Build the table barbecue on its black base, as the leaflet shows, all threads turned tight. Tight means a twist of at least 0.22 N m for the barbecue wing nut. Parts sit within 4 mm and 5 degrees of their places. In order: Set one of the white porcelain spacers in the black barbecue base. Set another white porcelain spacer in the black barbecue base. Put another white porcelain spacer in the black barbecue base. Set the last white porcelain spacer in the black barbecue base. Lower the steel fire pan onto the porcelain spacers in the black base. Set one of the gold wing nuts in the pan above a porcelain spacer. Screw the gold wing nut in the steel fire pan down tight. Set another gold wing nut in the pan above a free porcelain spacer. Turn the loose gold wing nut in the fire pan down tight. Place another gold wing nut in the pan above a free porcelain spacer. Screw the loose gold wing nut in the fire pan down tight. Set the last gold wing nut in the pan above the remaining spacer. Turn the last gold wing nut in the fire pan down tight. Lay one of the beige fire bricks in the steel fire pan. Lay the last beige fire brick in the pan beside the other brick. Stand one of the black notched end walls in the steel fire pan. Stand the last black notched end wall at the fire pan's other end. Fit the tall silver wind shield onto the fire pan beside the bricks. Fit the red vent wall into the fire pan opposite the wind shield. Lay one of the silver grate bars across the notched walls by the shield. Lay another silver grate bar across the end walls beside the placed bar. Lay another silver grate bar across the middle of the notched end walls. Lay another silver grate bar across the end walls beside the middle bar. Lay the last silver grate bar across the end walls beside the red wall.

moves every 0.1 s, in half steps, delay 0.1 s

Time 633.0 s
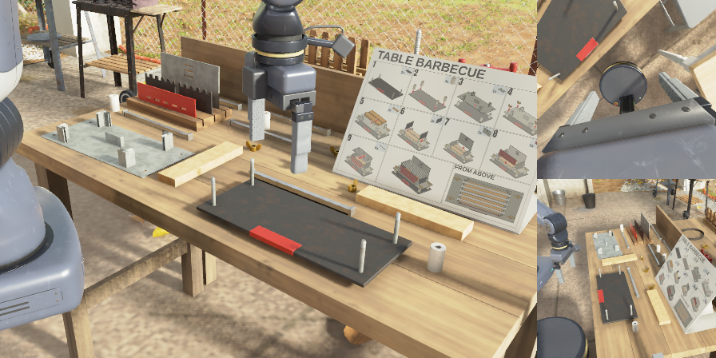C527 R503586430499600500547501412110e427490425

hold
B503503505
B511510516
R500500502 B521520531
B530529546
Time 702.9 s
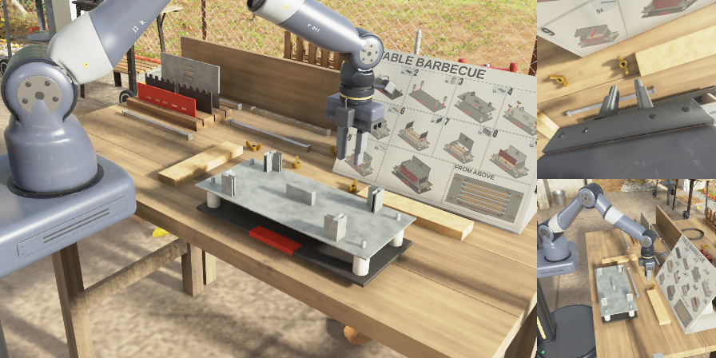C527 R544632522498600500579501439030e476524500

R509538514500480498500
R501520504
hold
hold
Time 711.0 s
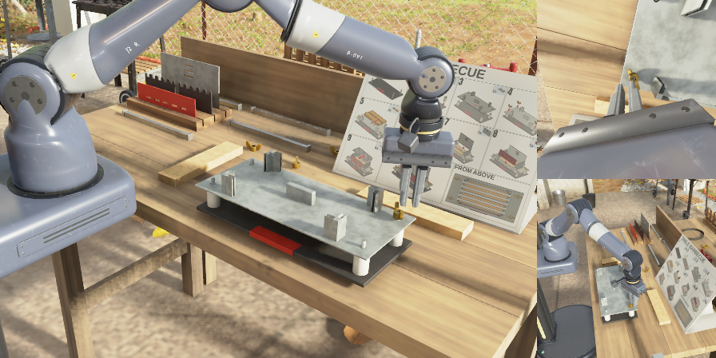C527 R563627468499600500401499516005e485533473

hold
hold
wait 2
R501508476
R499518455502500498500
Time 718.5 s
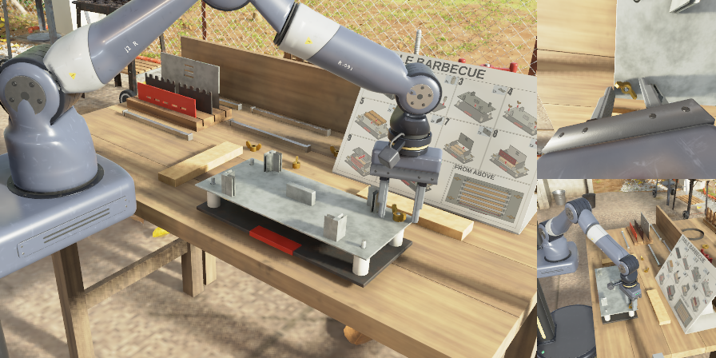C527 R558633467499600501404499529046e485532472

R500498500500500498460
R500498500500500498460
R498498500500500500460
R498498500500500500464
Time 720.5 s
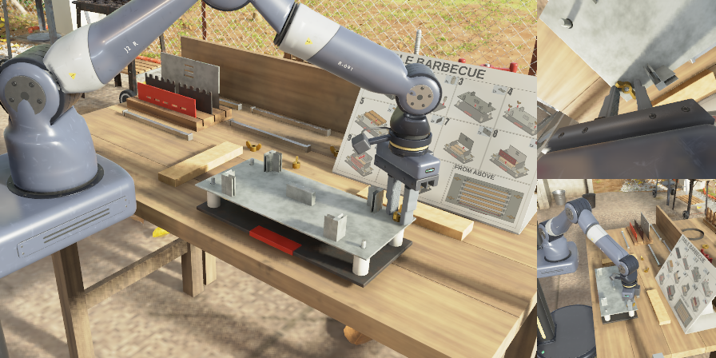C527 R558633467499600501454499589033e485532472

hold
hold
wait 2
R498472502
R498446502
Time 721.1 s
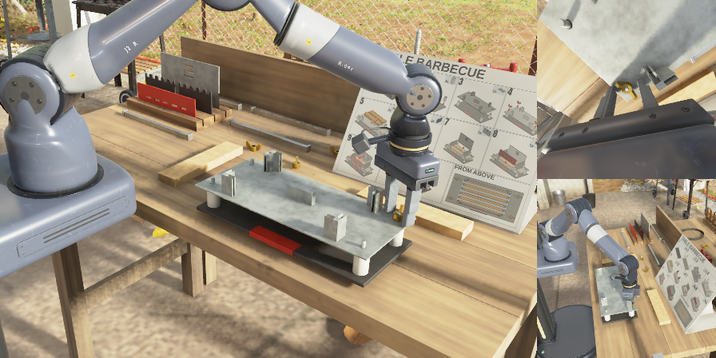C527 R558633467499600501454499589040e485532472

R496432501500498500500
R495434507500492500494
R490450522500470500500
R481472537500450500500
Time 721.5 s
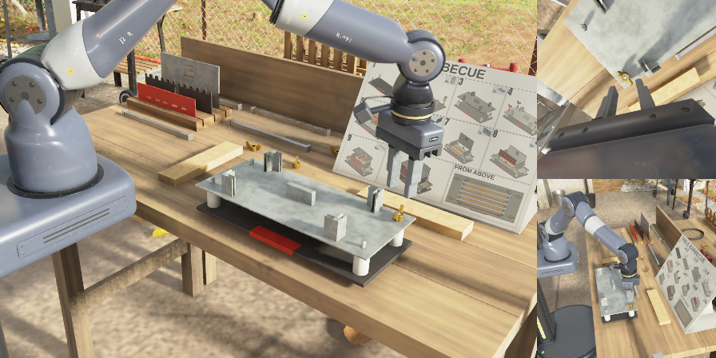C527 R557619468500600501450499586034e481525473

R476484548498434500500
R473492554498426500500
R470496557500424500500
R470498557502422500500
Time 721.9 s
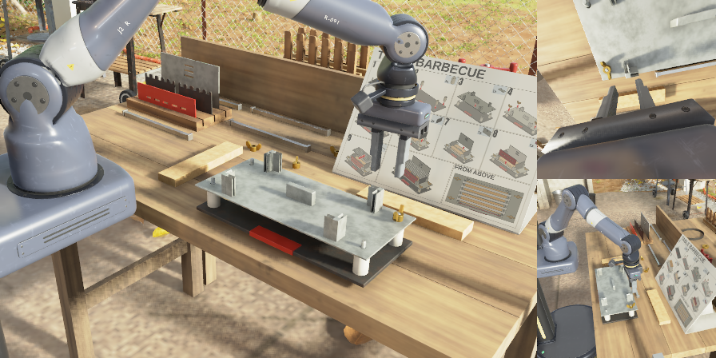C527 R552616479500600500414500550034e477520478

R473502556500422500500
R473504556500424500500
R473504556500424500500
R473504556500422500500
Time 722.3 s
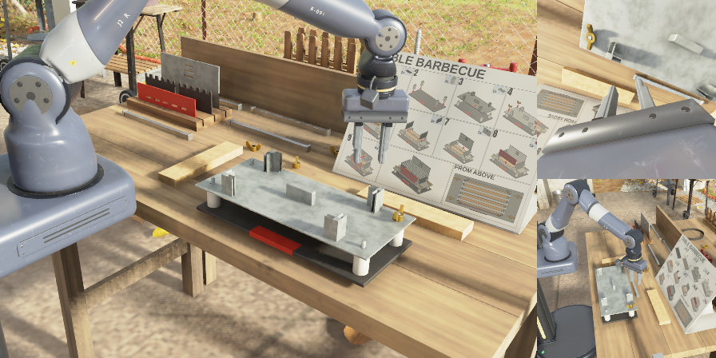C527 R547617490500600500400500501034e473516484

R473506556500422500500
R470508557500422502500
R473508556500422500500
R473508556500422500500
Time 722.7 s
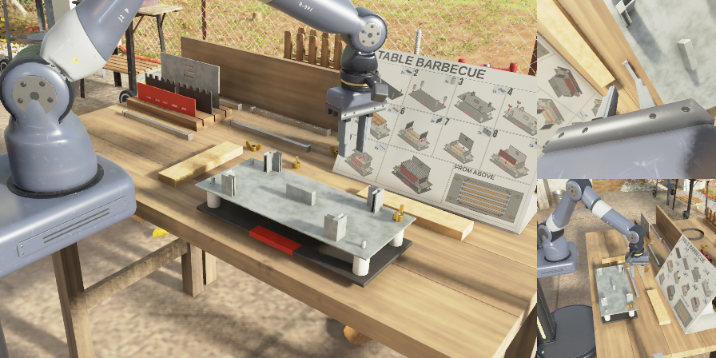C527 R540618504499600500421499439034e470514490

R471510555500422500500
R473512556502424500500
R473512556502424502500
R473512556500422500500
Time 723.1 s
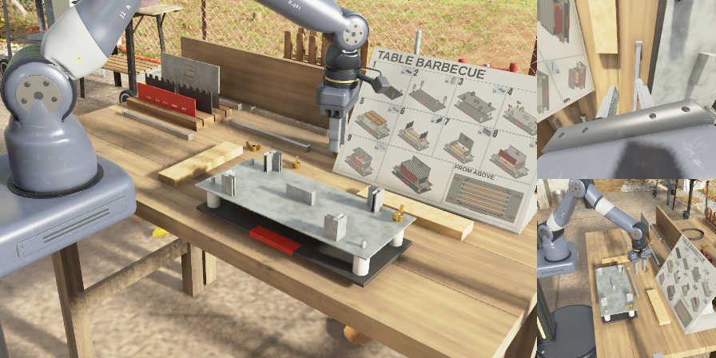C527 R534621517499600500469500405034e468513496

R473514556500422500500
R473514556500422500500
R473516556500422500500
R473516556500422500500
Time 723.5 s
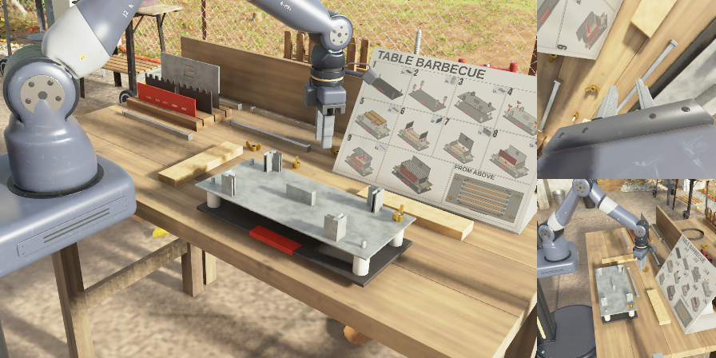C527 R528624529499600500528500404034e466514502

R473516554500424500500
R473518554500424500500
R473522556502422500500
R473526554502424500500
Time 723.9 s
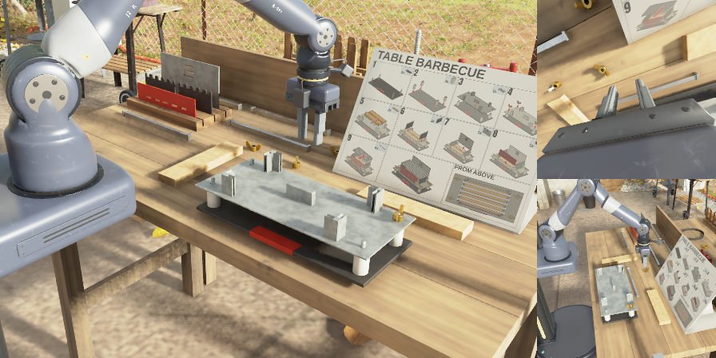C527 R522629542499600500577500436034e465515509

R474528550500430500500
R477532544500436500500
R486532532500456500500
R491528517500478500500
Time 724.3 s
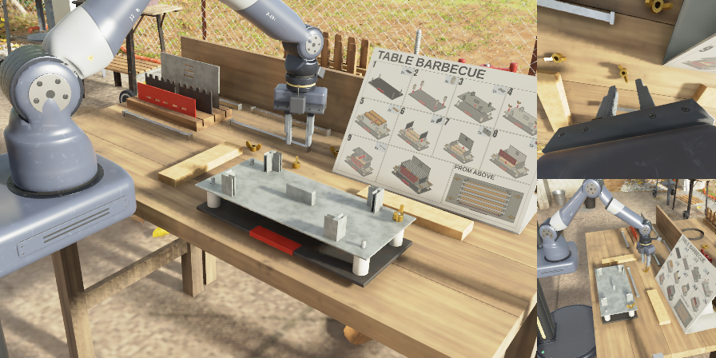C527 R517635552499600500598501482034e465519517

R495518505502490500500
hold
hold
hold
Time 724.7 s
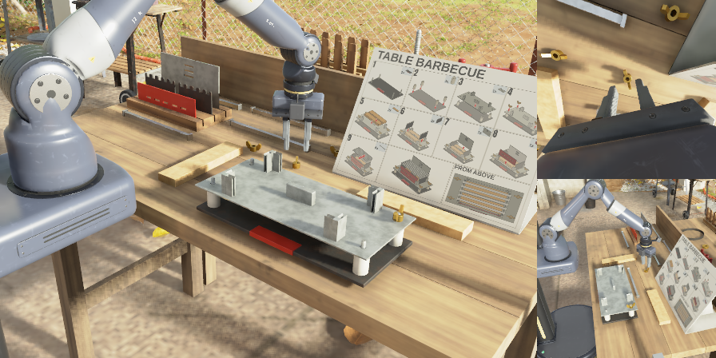C527 R517639554499600500599501488034e466522519

hold
hold
R500498498
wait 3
R498514498500500498496
R500530498
R500538498498500500500
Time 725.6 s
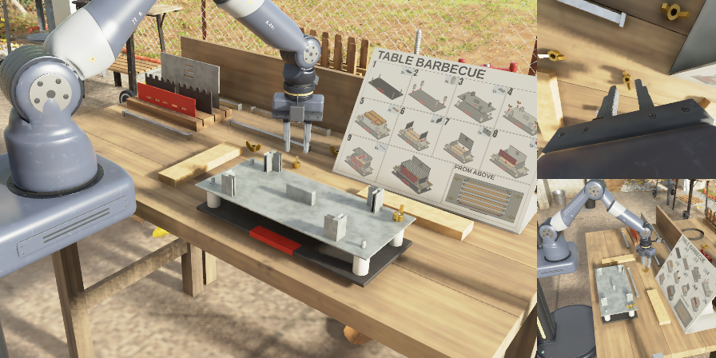C527 R517641553500600500599500488030e466522519

R500538498
R498532500
R498524498
R498512498
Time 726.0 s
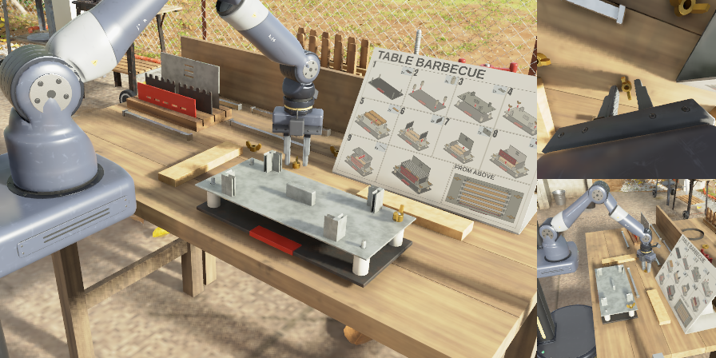C527 R517649553500600499599500488030e469527521

hold
hold
R500498500500500500470
hold
hold
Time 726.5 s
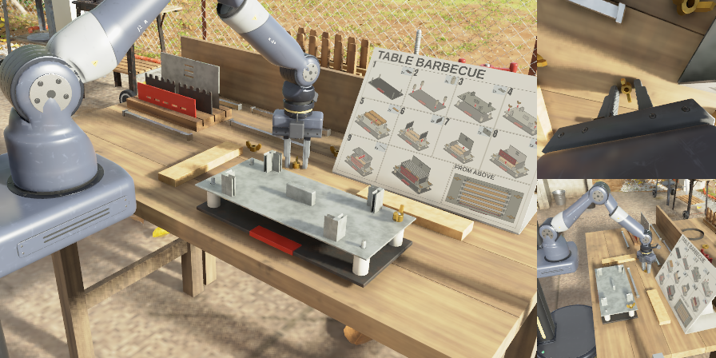C527 R517650553500600499599500488025e470528521

hold
hold
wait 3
R497476495500498500500
R492452488500496500500
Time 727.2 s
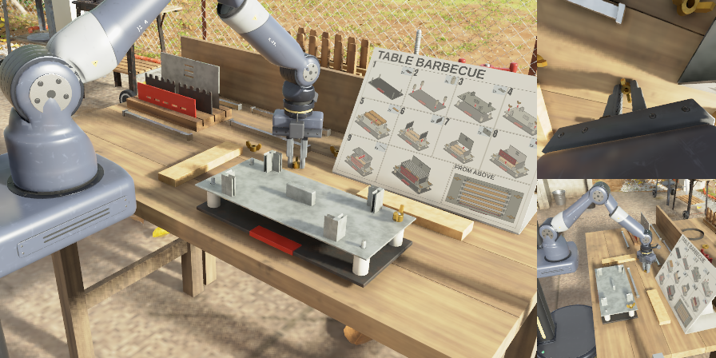C527 R517650553499600499599501488017e470528521

R477434471500488500500
R464426454500480500500
R453426440500474500500
R447428428500470500500
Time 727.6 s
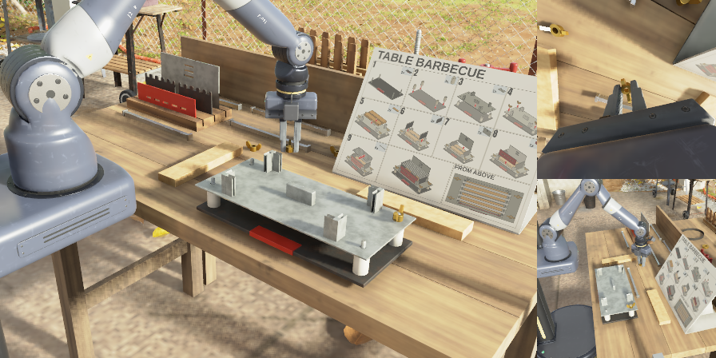C527 R511635546500600500600500499017e463517516

R442434423500468500500
R440444423498466502500
R443456428498468502500
R449468435498472500500
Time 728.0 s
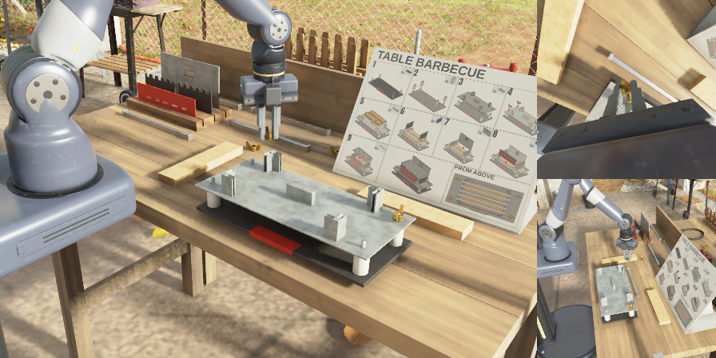C527 R499622530500600500597500524017e450502503

R464490452500480500500
R479512471500488502500
R490528488
R497532495
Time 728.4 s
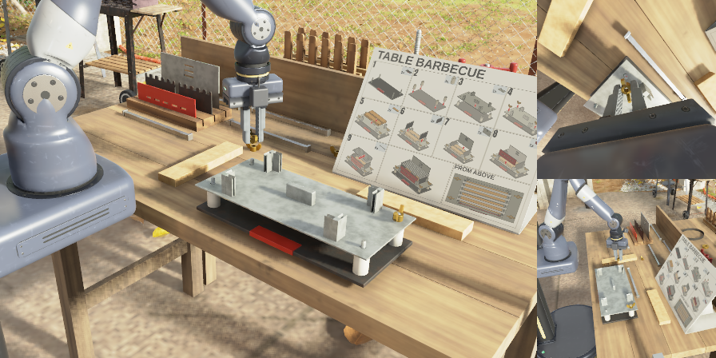C527 R492621521500600500593500537017e443496497

R500520498
hold
hold
hold
hold
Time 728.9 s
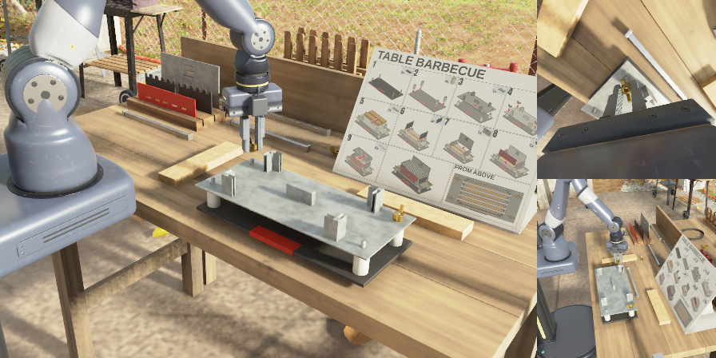C527 R492625521500600499593501537017e446498498

hold
R500500500
hold
R500500500
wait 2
R500512500
R500524502
R498522502
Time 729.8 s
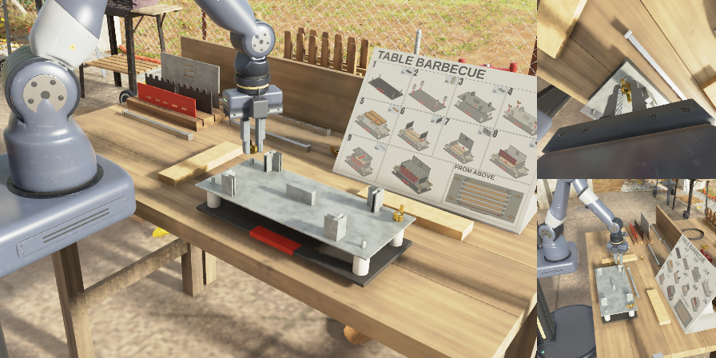C527 R492627521500600499593500537017e447499499

R498514500
R500510498
R500510498
hold
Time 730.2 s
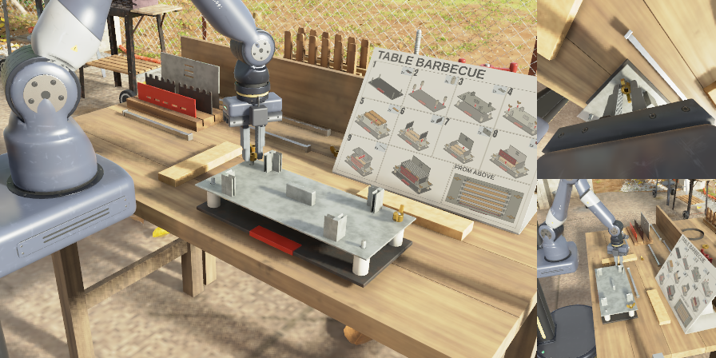C527 R492630521500600499593501537017e450501500

hold
hold
R498504500
R498508500500506500500
R500506500500542500500
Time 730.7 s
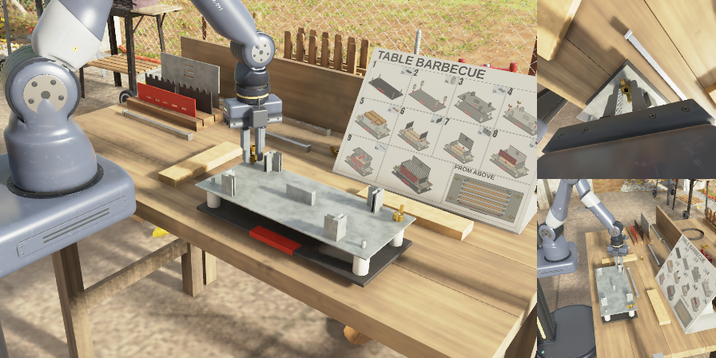C527 R492631521500600499593501537017e451501501

R500502498500582500500
R500502498500600498500
R500502500500604498500
R500502500502604500500
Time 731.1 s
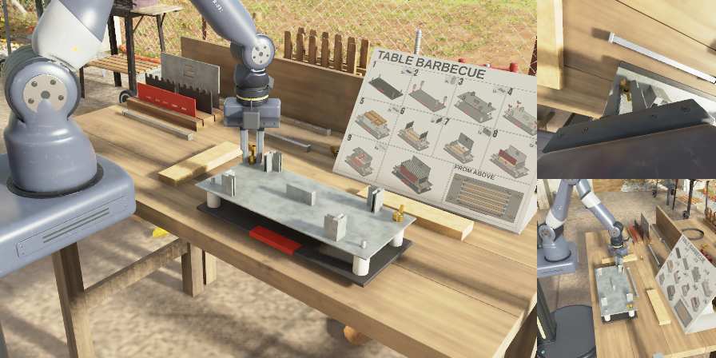C527 R492632521500600499600500496017e451501501

R500502500502604500500
R500502500500604498500
R500502500500604498500
R500502500502604500500
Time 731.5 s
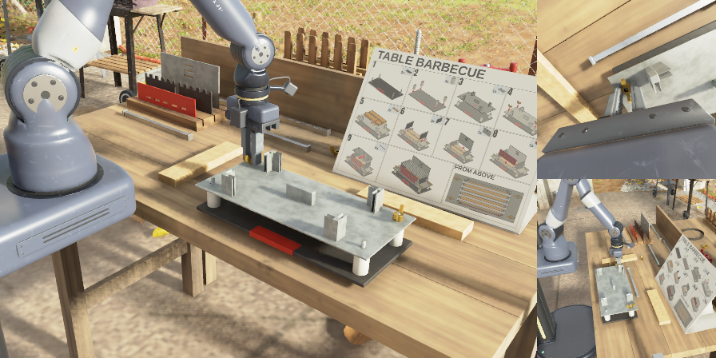C527 R492632521500600499560500420017e451502501

R500502498502604500500
R500502498500604500500
R500502498500606500500
R500502500500604498500
